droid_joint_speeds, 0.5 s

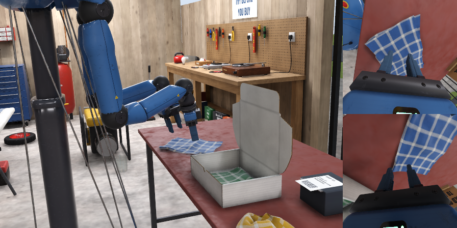R joints -20 0 108 3 -93 36, 456 -62 92, 22 14 -97, 24 95 20, 38. L joints -28 -6 114 -13 -96 -49, 414 93 93, 28 11 -95, 92 25 30, 38. Torso joints 725. Base. Camera -7 -1468 527, 25 94 -22, 96 -26 -5

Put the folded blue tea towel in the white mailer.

[-0.30, 0.24, -0.05, -0.21, -0.47, -0.92, 0.53, 0.50, 0.48, -0.30, 0.43, -0.32, -1.58, 0.53, 0.000, 0.000, 0.000, 0.000]
